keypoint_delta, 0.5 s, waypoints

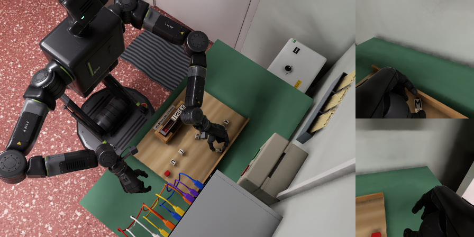R -81 1306 237, 50 85 16, 30 0 -96, 19, tips 15 23 124, 15 71 126, 6 43 74, -10 40 66, -22 39 60. L 224 1377 401, 12 86 -50, -97 0 -25, 20, tips 15 -23 124, 15 -71 126, 6 -44 74, -10 -40 66, -22 -39 59. Base. Camera 2246, 3 93 36, 100 -3 0

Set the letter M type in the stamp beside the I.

R501499501498501504500501495t500500500i500500500m500500500r500500500l500500500 L501500502500501500500501499t501500500i500500499m500500500r500500500l500500499 B500500500
